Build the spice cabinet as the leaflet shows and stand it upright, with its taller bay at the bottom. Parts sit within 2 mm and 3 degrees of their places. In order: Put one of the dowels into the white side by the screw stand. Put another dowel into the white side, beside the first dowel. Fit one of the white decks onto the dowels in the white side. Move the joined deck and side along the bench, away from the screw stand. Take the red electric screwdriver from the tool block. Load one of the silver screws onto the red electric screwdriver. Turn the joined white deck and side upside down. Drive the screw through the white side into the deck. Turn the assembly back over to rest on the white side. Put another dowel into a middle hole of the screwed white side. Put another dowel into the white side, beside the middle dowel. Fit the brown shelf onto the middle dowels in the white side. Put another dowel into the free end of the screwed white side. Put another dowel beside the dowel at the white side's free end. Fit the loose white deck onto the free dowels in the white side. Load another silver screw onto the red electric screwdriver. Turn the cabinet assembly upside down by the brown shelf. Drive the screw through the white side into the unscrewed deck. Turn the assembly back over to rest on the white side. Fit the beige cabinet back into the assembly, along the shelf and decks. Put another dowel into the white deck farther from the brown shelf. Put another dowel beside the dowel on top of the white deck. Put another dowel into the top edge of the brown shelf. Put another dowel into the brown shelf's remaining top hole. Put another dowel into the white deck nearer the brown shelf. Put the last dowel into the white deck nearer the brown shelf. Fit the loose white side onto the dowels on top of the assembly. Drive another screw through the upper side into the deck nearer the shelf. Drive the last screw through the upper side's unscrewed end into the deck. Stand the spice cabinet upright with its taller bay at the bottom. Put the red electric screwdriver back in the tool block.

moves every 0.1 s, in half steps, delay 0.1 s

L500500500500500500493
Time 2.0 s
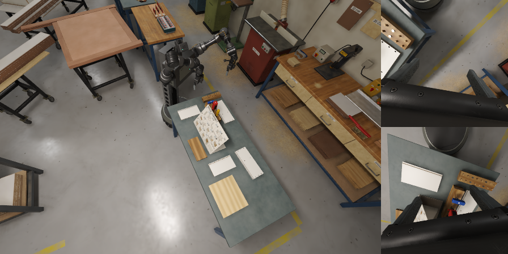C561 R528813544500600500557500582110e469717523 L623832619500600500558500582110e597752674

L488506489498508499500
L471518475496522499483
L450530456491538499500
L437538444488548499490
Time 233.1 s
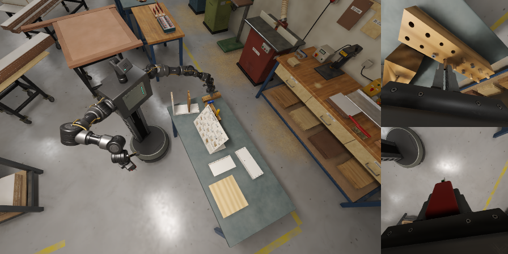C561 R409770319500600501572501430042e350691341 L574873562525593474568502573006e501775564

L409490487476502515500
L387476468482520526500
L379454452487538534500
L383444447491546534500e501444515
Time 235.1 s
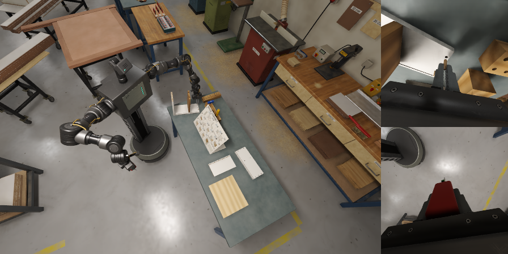C561 R409770319500600501572501430042e350691341 L533879536515594469590499543006e492763581

L501512502
L499512503
L498512501
L500512500
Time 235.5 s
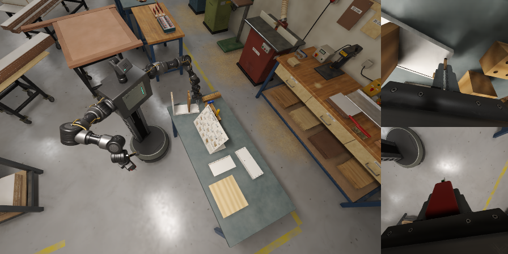C561 R409770320500600501572500430042e350691341 L533882536515594469590499543006e493765580

L500512500
L500510500
L498508501
L500500500
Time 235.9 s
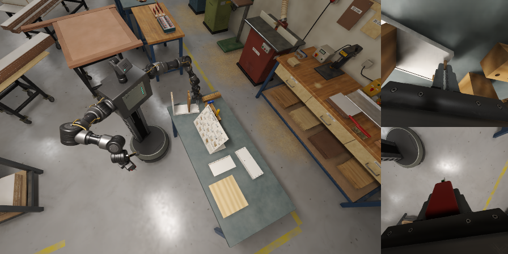C561 R408770319500600501572500430042e350691341 L533883536516594469590499543006e493766579

hold
hold
hold
hold
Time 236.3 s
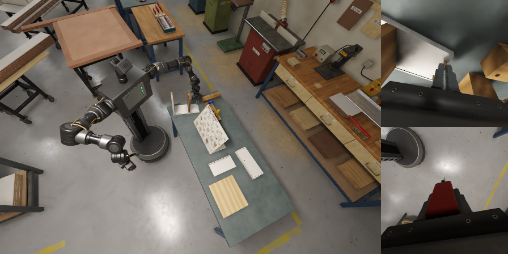C561 R409770320500600501572500430042e350691341 L533883536515594469590499543006e493766579

L500498500
hold
L498502501
L498508501
L498512501
L498518501
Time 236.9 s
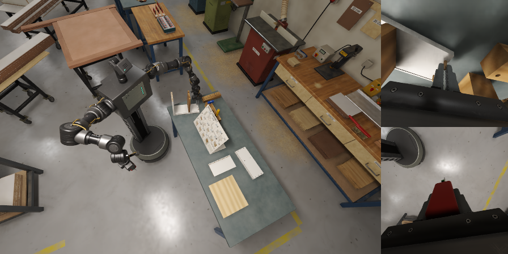C561 R408770319500600501572500430042e350691341 L533884536516594469590499543006e493766579

L498520501
L498522501
L498524501
L498526501
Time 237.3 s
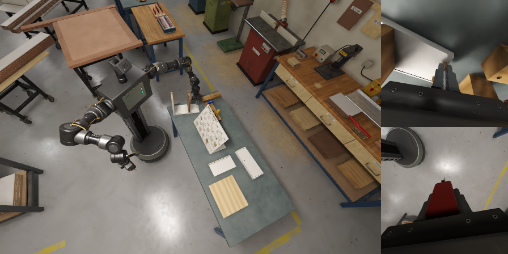C561 R408770319500600501572500430042e350691341 L533885536516594468590499543006e494767578

L498526501
L503504501500500500500
L501502502501500502500
L501502502
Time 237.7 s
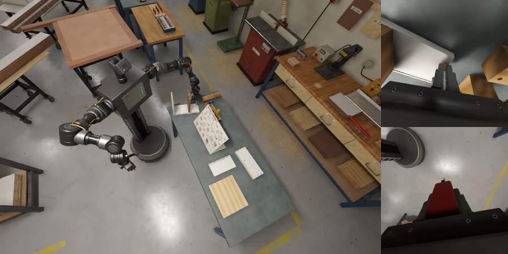C561 R409770319500600501572501430042e350691341 L533885536516594468590499543006e494767578

hold
hold
hold
L500502500500500500510
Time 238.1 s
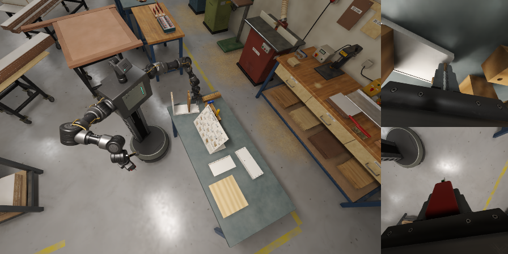C561 R408770319500600501572500430042e350691341 L533885536516594468590499543006e494768578

L500502500501500502500
hold
hold
L498498501
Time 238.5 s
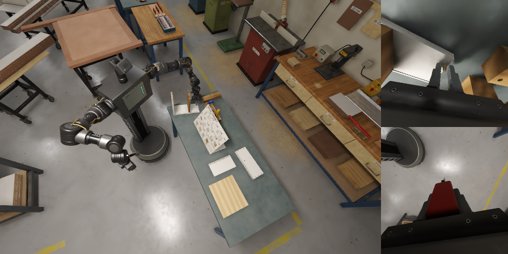C561 R409770320500600501572500430042e350691341 L533886536515594469590500543016e494768578

L498478501
L502454504502502499500
L513434516502512499503
L525428530504524498500
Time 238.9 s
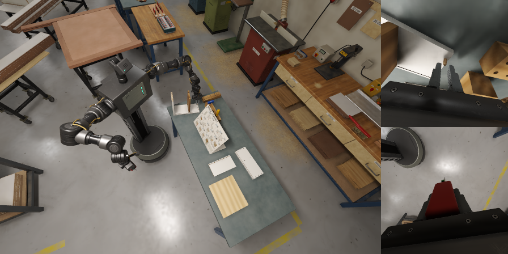C561 R409770320500600501572500430042e350691341 L534876538514594469592499538016e492763581

L539422547506534499500
L548414556509542500500
L555410564511546499500
L556410563511548499500
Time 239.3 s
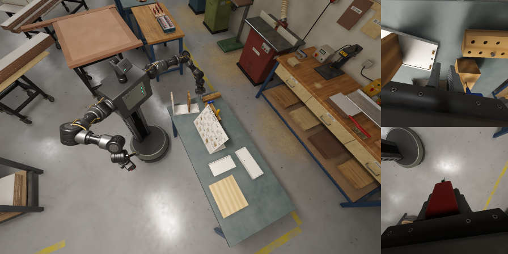C561 R409770320500600501572500430042e350691341 L544860549507596472599496511019e490756585

L555410564511548499500
L556408563511550499500
L553412551512550498500e541466449
L550414530514552497500
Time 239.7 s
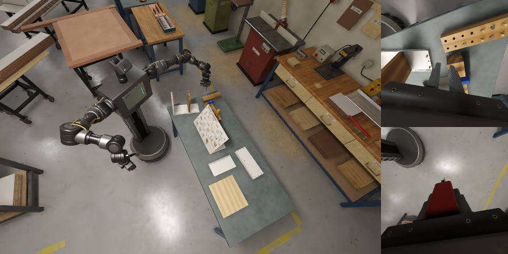C561 R409770320500600501572500430042e350691341 L553844559500597476598495481019e495752579

L537430485520550496500
L522452436525546496500
L506474406525538496500
L501486400522530495500
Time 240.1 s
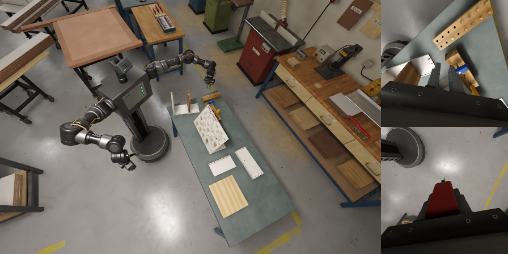C561 R409770319500600501572500430042e350691341 L558833548498600493586498449019e502745568

L497494418518522495500
L497498440512514498500
L497500470506508499500
hold
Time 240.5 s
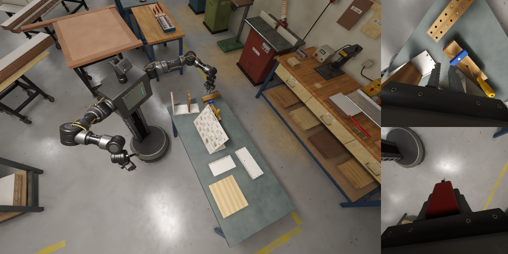C561 R409770319500600501572501430042e350691341 L558833537500600501581501442019e506743561

hold
hold
hold
B502500499
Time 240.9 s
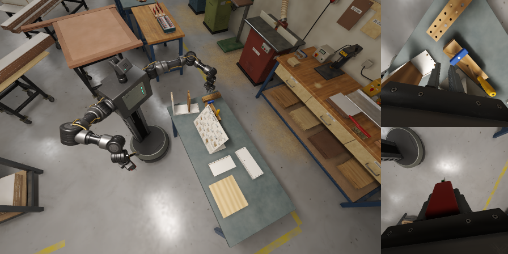C561 R409770320500600501572500430042e350691341 L558833538500600500581500442019e506743562

B508500494
B518500485
B529499475
R505504493 L506502490 B539499466
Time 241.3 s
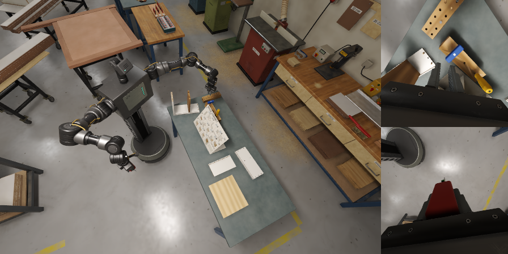C561 R407769316500600500569500428042e350691337 L564832528500600500579500439019e514743553

B548498460
R500502493 B557498454
B563497449
B567497445
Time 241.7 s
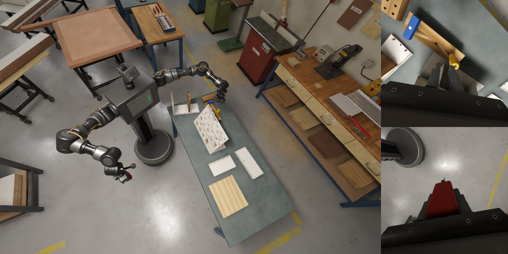C561 R404770297500600501559500420042e349691327 L587833487500600500571500429019e539743519

B570496442
L500500497 B571496442
R497500497 B570496443
B568496445
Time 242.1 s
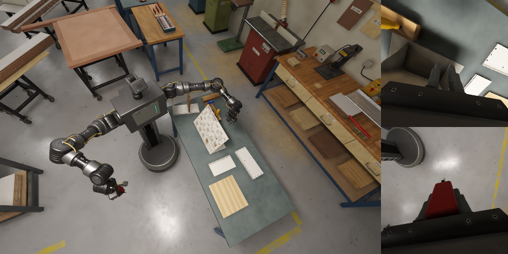C561 R394770274500600501545500411042e346691313 L607833430500600500557500418019e566743470

B563497449
B558497453
B551498459
B541498466
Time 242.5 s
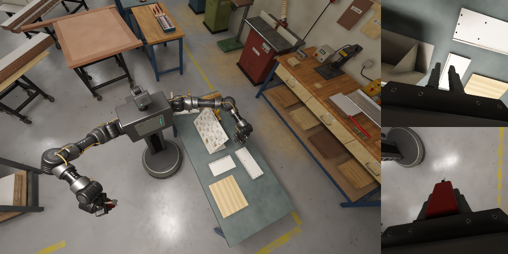C561 R384770256500600501532501405042e342691302 L617833381500600501546501411019e581743427

L497496508 B532499475
R500494507 B521499483
R502494508 L500496512 B511499493
hold
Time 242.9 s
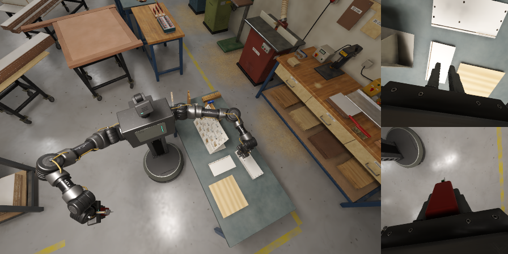C561 R380771249500600501527501404042e340691298 L619833363500600501541501409019e586743410

hold
hold
hold
hold
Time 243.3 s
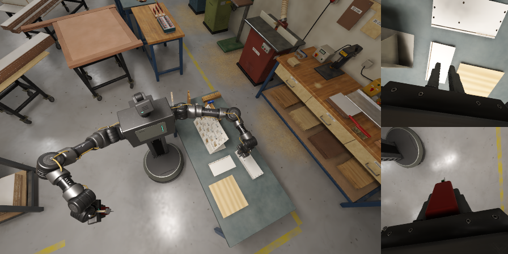C561 R381770251500600500527500404042e340691298 L619833364500600500541500409019e586743411

hold
hold
hold
L500528504500500500512 B500500500
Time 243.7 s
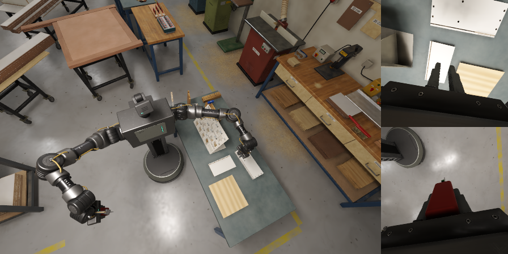C561 R380770250500600501527501404042e340691298 L619833363500600501541500409019e586743410

L497560505500500500533
L496594507
L497608505498500499540
L496620507498500499531
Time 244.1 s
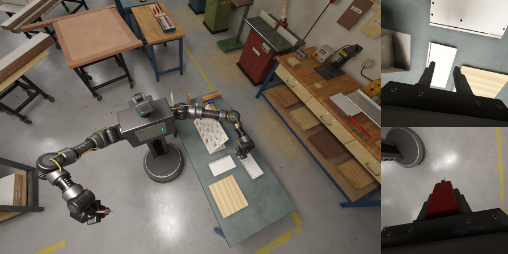C561 R380770250500600501527500404042e340691298 L618849364500600501541501409056e586751408

L495618509498500499536
L494614510
L495608509500500500513
L497588505
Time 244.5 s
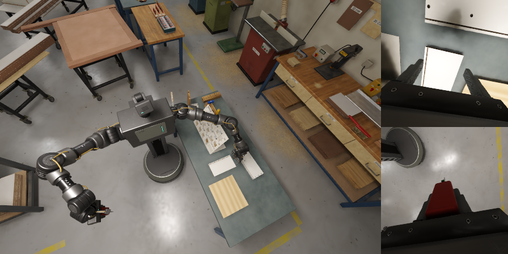C561 R380770250500600501527500404042e340691298 L617871366500600500541500409098e584764403

L498570503
L499550502498500499500
L499540502
L500522500
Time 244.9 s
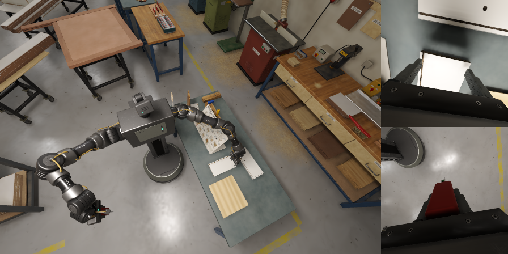C561 R380770250500600501527500404042e340691298 L617884366500600500541500409098e581773399

hold
L500500500
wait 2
L500504500
L498512499
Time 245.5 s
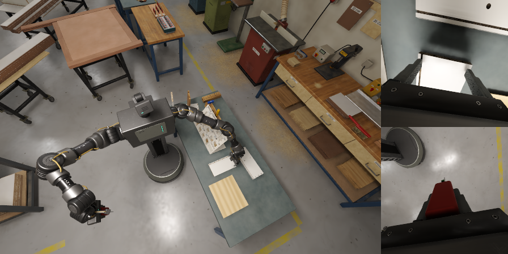C561 R380770250500600501527500404042e340691298 L617884366500600500541500409098e581774398

L497518498
L497516498
L498512499500498500500
L500510500
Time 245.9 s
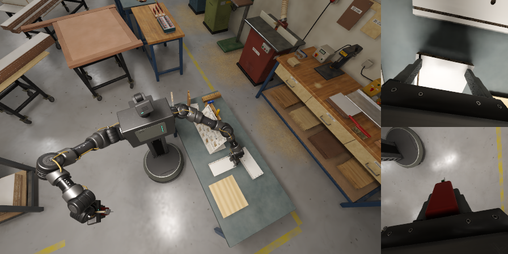C561 R380770250500600501527500404042e340691298 L616887366500600500541500409098e579777397

L500510500
L500514500
L500516500
L500518500
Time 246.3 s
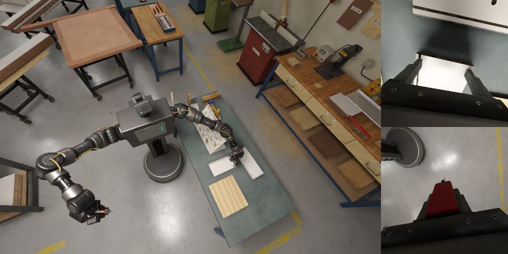C561 R380770250501600501527500404042e340691298 L616887366500600500542500409098e579778396

L492518498500504500500
L480520495500506500500
L466520491499512502500
L459520491500514500500
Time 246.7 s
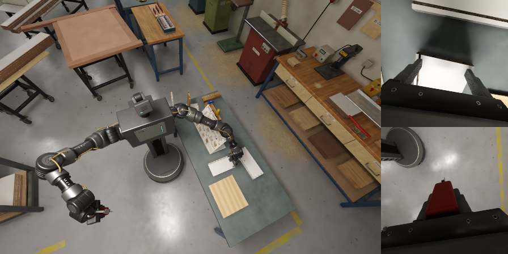C561 R379770250501600501527500404042e340691298 L612887364500600500537500407098e580776397

L451520489500516500500
L445520487499516502500
L440520487499518502500
L438520486499518502500
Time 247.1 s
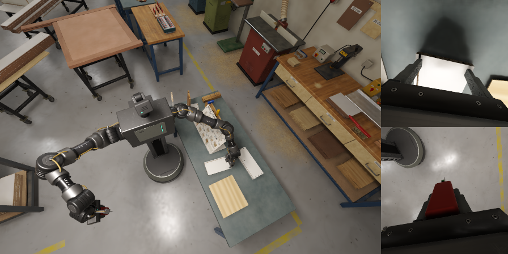C561 R380770250501600501527500404042e340691298 L604887362500600500528500404098e581774399

L438520486500518500500
L439518484499518502500
L438518486499520502500
L438518486499520502500
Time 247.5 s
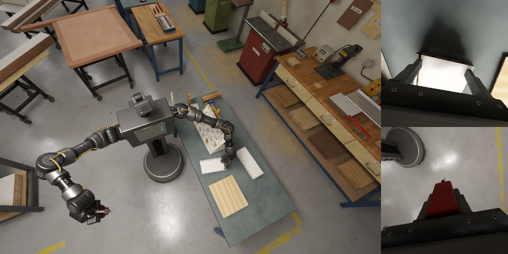C561 R380770250501600501527500404042e340691298 L591887359500600500515500401098e581773400

L438518486500518500500
L438518486499518502500
L438518486499518502500
L440518487499520502500
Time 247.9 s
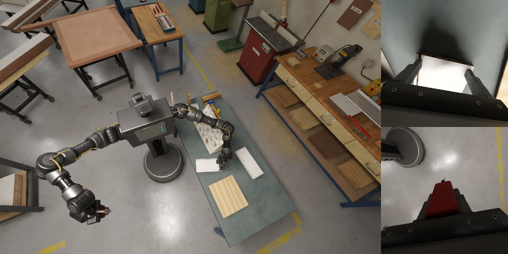C561 R380770250501600501527500404042e340691298 L581887356500600500504500400098e581773398

L438518486499520502500
L440518487499518502500
L438518486499518502500
L437518487500518500500
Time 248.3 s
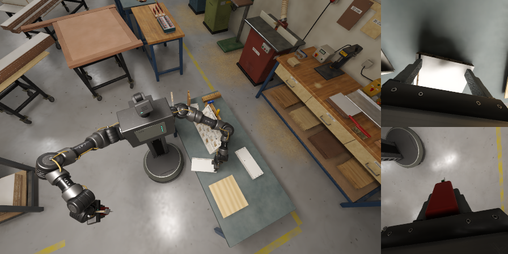C561 R380770250501600500527500404042e340691298 L569887353500600500491500400098e580774395

L440518487500518500500
L444518489499518502500
L458518493501514503500
L474518496
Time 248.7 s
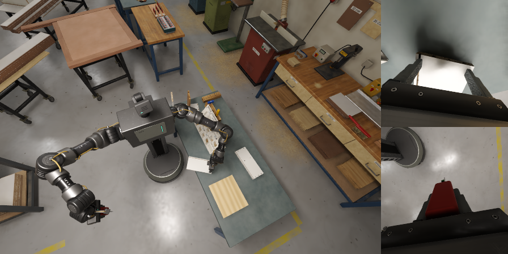C561 R380770250501600501527500404042e340691298 L560887350500600500481500402098e578775391

L490518501
hold
hold
L497486505
L497450505
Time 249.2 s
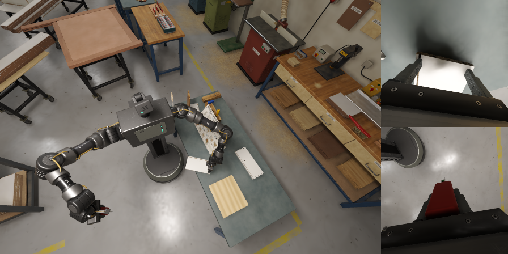C561 R380770250500600501527500404042e340691298 L559887350500600500480500402098e578775391

L501412498
L500394500
L499382502e520428521
L499372502e519422523
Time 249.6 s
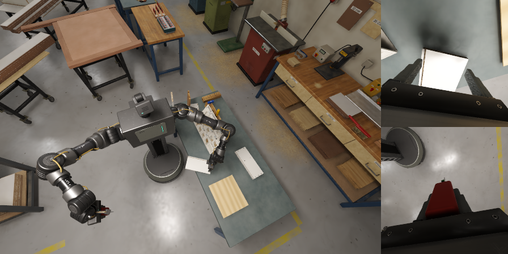C561 R380770250500600501527501404042e340691298 L559871350500600500481500402098e582764396

L500372500e514426520
L503378499e509436520
L502396501e507444516
L502420501e504450509
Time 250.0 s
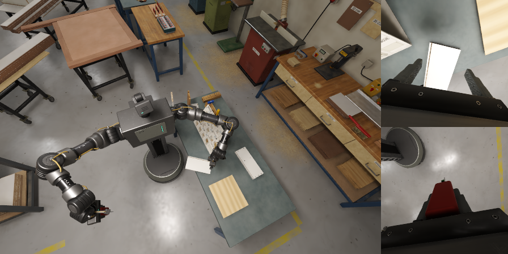C561 R380770250500600501527501404042e340691297 L559846350500600500480500402098e585750400

L501454503e499468502
hold
hold
hold
